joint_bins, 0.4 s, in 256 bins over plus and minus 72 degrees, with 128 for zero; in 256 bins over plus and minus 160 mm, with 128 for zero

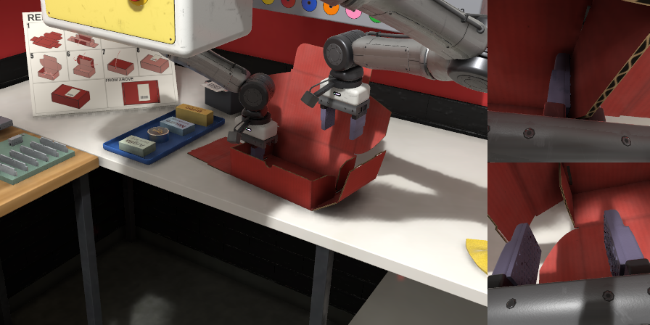R joints 53 45 -87 114 52 -79 81, 411 -182 168, 7 0 -100, 16 99 1, 62. L joints 49 17 -98 79 52 -66 65, 423 43 22, 1 1 -100, 15 99 1, 4. Torso joints 571. Camera -758 -671 701, 76 48 -45, 54 -84 3

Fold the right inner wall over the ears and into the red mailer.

123 123 126 111 132 136 118 70 128 128 128 128 128 128 128 0 128
